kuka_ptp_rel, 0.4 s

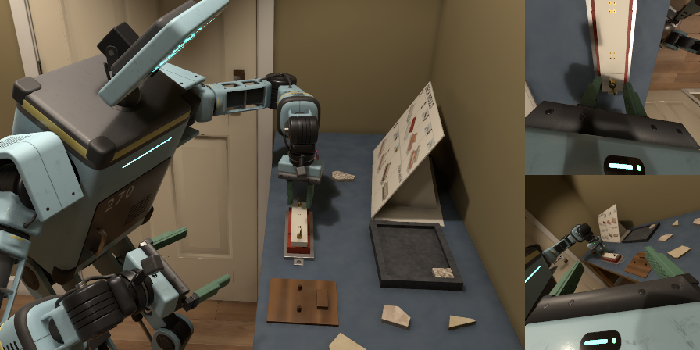R joints 43 49 3 119 -58 61 -25, 455 -222 1088, 27 96 -7, 90 -28 -34, 110. L joints 107 66 -81 125 -94 92 -21, 410 300 910, 0 0 -100, -98 -19 0, 40. Torso joints 403. Base. Camera 906 -839 1662, -41 77 -48, 88 47 0

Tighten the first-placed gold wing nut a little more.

L: PTP_REL {A1 4.41, A2 0.64, A3 4.32, A4 1.67, A5 4.01, A6 4.21, A7 1.03}
